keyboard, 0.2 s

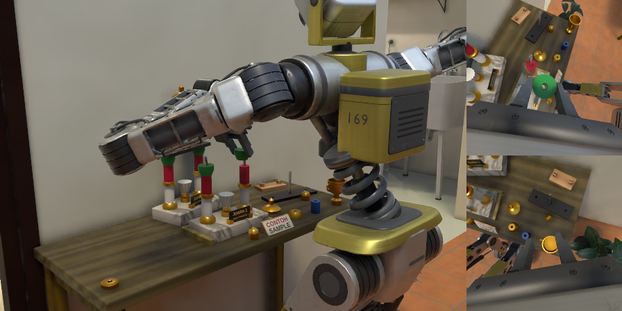R 294 326 1519, -40 91 14, 34 0 94, 40. L 18 308 1311, 38 80 46, 78 0 -63, 41. Base. Camera 532, 0 24 97, 100 1 0

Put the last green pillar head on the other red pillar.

L> d4 r22 w33 x10
